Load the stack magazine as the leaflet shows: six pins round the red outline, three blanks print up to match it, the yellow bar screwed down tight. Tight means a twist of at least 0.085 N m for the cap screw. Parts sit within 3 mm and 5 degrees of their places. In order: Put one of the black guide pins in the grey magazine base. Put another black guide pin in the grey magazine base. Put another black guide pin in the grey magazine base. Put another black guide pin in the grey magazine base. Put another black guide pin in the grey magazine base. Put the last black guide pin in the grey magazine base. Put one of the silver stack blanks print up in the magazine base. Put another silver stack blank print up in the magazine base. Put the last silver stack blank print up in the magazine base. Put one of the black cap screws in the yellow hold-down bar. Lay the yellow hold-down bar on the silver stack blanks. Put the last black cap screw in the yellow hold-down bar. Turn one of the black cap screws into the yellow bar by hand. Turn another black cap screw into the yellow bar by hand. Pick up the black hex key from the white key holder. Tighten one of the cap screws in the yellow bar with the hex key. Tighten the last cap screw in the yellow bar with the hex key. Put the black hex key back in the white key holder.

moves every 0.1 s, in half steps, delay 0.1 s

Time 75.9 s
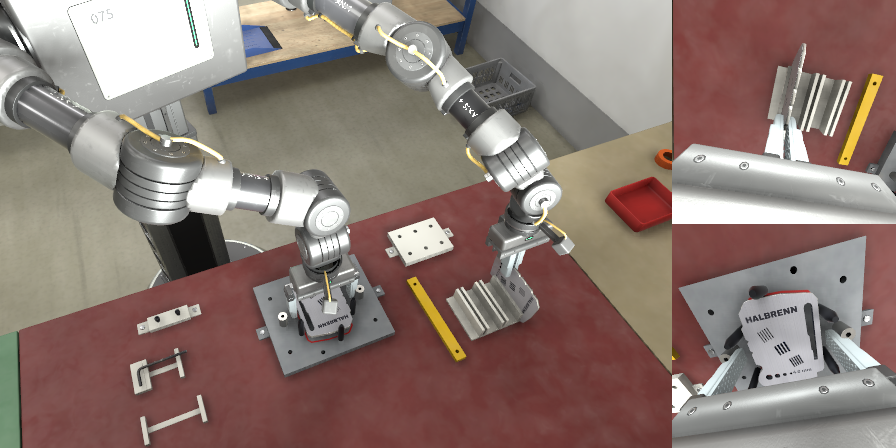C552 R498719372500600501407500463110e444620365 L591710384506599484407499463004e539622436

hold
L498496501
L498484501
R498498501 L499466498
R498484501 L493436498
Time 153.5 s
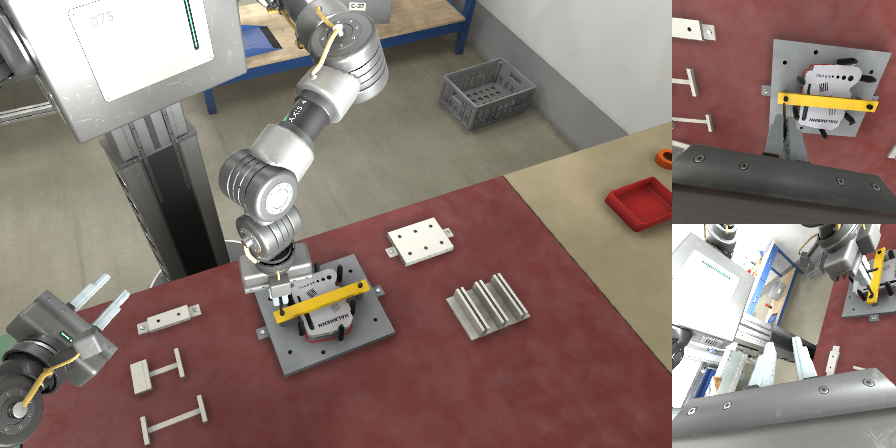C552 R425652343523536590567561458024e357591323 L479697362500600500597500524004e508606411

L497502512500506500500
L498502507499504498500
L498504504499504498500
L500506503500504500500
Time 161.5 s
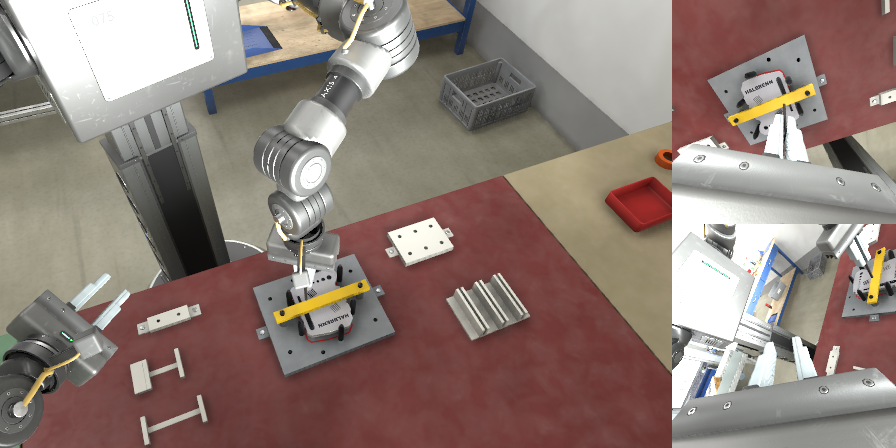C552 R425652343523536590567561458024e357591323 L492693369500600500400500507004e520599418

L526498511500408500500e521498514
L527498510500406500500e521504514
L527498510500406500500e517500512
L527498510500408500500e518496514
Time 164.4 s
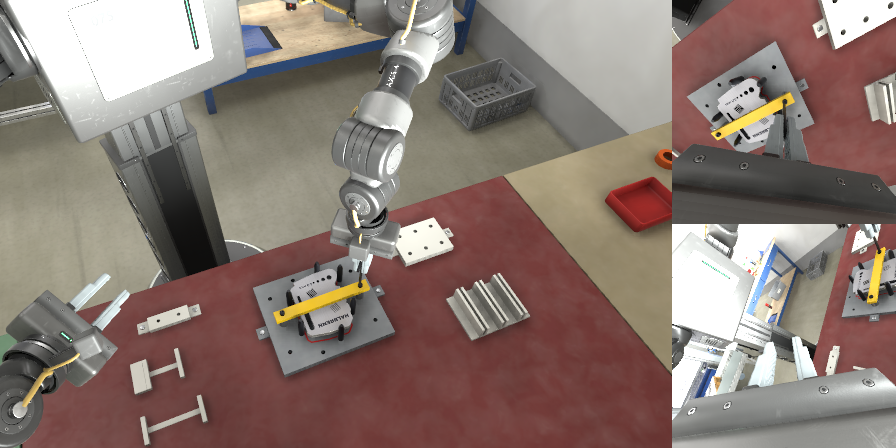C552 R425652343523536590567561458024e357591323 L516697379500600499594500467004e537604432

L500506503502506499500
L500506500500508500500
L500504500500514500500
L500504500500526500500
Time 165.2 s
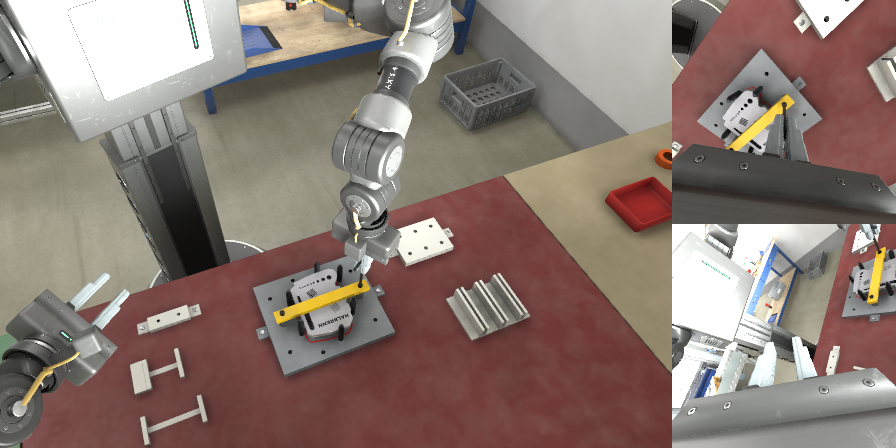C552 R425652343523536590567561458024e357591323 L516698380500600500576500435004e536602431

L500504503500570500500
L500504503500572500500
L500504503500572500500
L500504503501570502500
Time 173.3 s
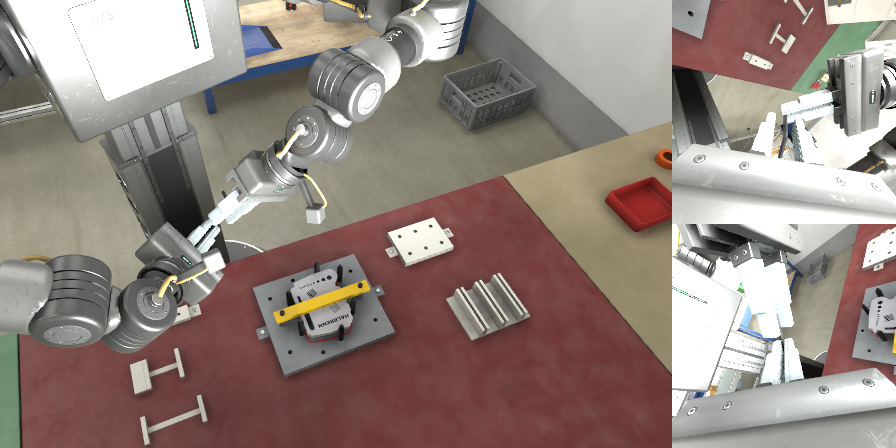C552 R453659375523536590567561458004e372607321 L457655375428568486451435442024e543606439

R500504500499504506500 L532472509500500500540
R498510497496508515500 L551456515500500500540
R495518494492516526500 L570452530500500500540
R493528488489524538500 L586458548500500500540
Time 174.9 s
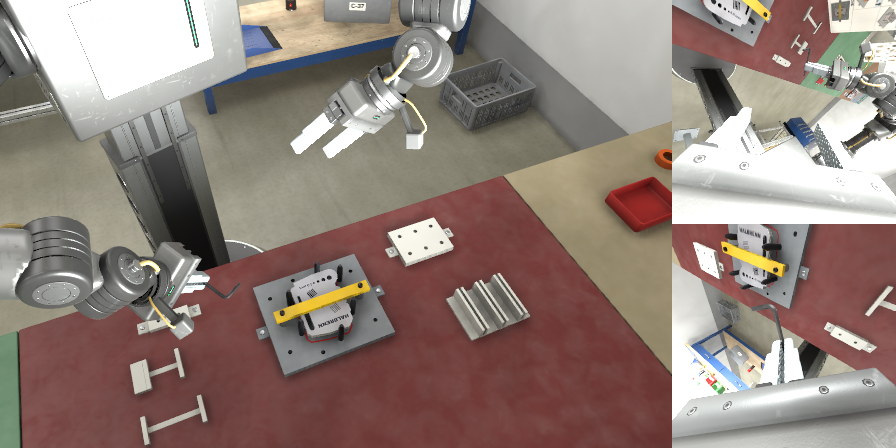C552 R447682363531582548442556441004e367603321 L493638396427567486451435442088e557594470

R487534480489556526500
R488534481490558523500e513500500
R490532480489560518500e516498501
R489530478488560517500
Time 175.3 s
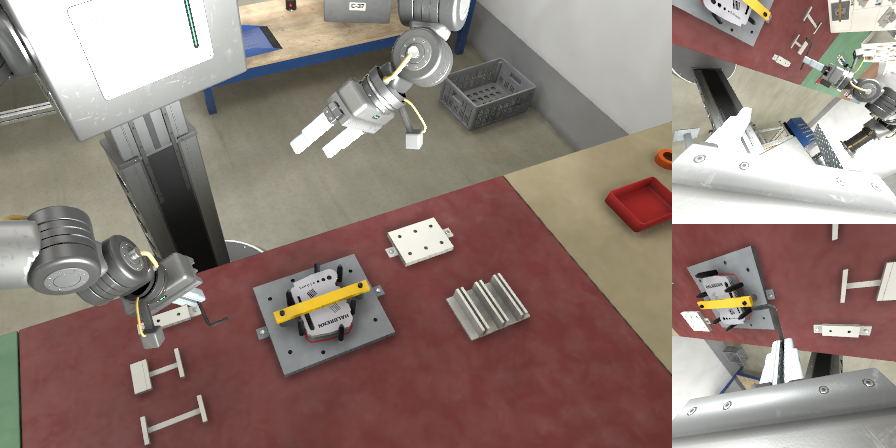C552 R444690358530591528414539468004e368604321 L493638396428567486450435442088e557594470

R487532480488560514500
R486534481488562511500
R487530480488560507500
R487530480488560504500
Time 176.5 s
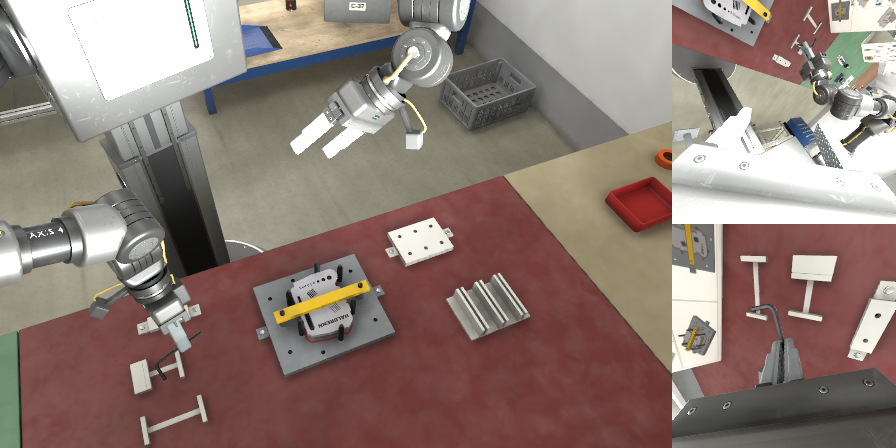C552 R435710345521590463450543575004e396615327 L493638396428567486450435442088e557594470

R467544499490530490500e554526522
R456550508495514496500e522542516
R455546513e498546507
R467536512e492536503
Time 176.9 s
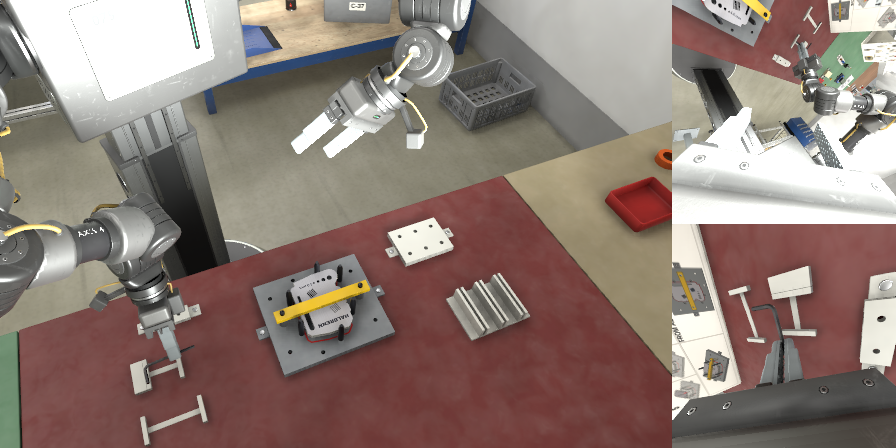C552 R428719345518587454467549580004e402622330 L494638396427567486451435443088e557594470

R483528508e490528500
R495520504e484526499
R498514501e484520499
hold
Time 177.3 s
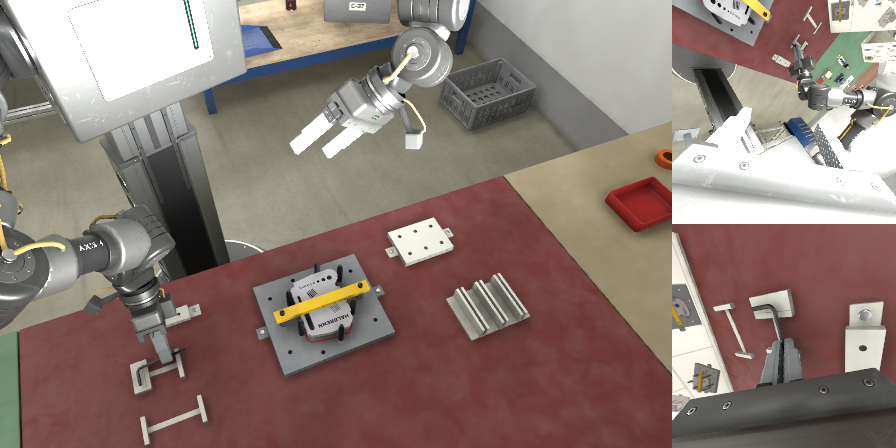C552 R425725346518587454467549581004e400627330 L493638396428567486450435442088e557594470

hold
hold
R500500500500500500510
R501500502500500500509
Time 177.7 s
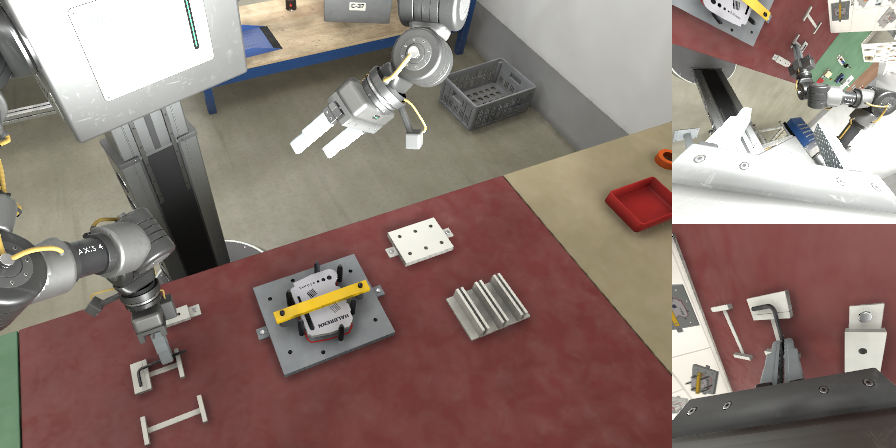C552 R425725346518587454467549580004e399628330 L493638396428567486451435442088e557594470

hold
hold
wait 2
R498492501
R498482507
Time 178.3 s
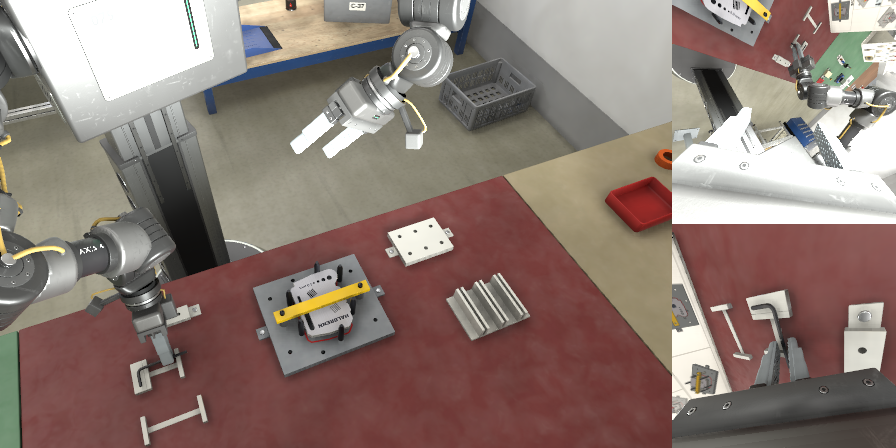C552 R425725347518587454467549581013e400628330 L493638396428567486451435442088e557594470

R504464505500500500540e528464504
R515444494500500500540e534430505
R530428480500500500540e518412497
R539420466500500500540e490410490
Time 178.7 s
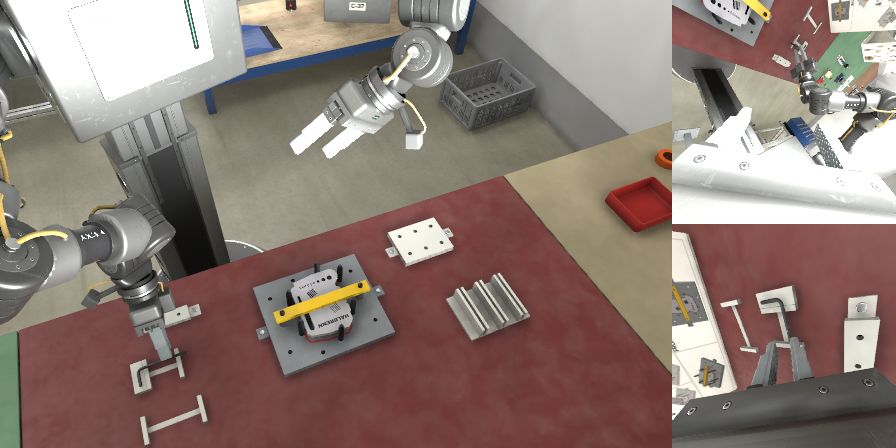C552 R427716346519587454467549581033e405615330 L493638396427567486450435442088e557594470

R541422462500500500540
R535434467500500500534
R525452477
R516468485
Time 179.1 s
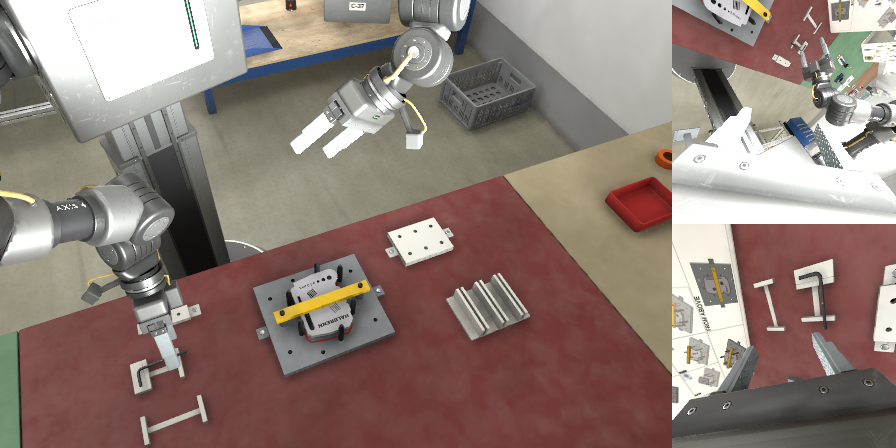C552 R435701339519587454467549580088e401601329 L493638396427567486450435442088e557594470

R510484493
R505494496
hold
hold
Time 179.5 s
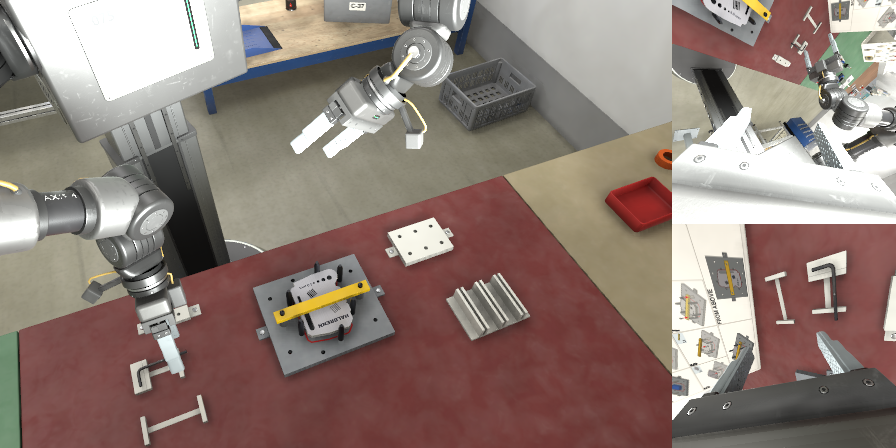C552 R437698338519587454467549580088e400599329 L493638396427567486451435442088e557594470

hold
hold
hold
hold
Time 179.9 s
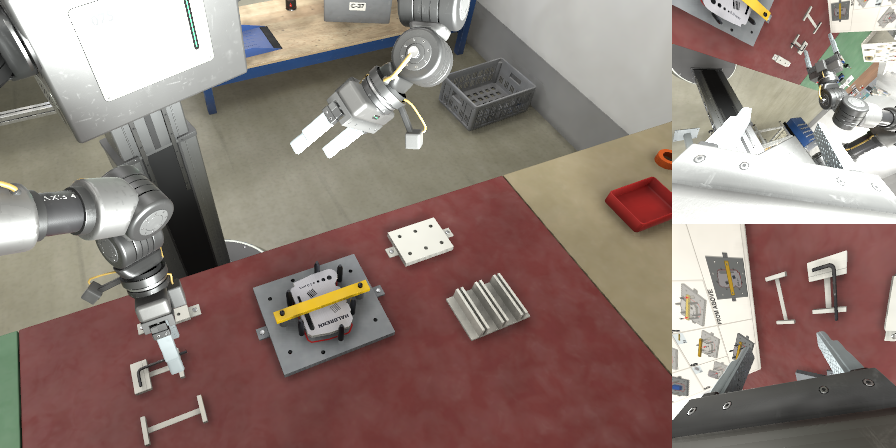C552 R436698338519587454467549580088e400599329 L493638396428567486451435442088e557594470

hold
hold
hold
hold
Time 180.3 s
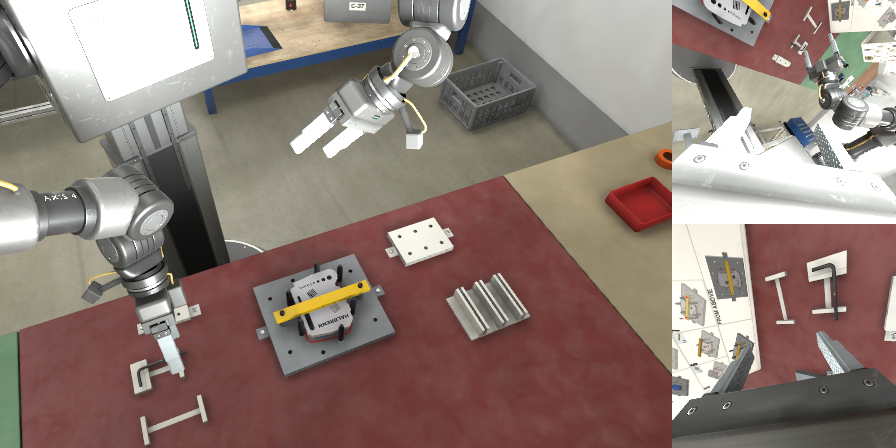C552 R436698338519587454467549580088e400599329 L493638396427567486451435442088e557594470

done
